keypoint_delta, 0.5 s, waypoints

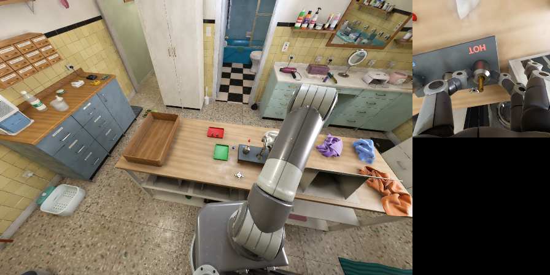R 488 811 529, 0 100 0, 89 0 -45, 38, tips 0 -32 176, 30 96 176, 0 29 178, -30 96 176. Base. Camera 925, 0 77 63, 100 0 0

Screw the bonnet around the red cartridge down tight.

R500500500484501465517501534t500495500i500516490m500506500r500522487 B500500500
